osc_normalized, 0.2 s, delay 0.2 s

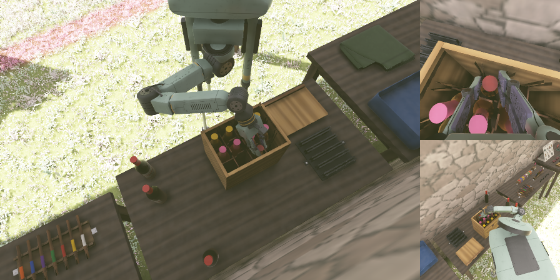R 614 204 983, 36 42 -83, 77 -64 0, 34. Base. Camera 960 98 1860, -38 -10 -92, -12 99 -6

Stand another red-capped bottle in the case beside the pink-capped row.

[0.000, 0.000, 0.117, 0.000, 0.000, 0.000, 0.44, 0.000, 0.000, 0.000]
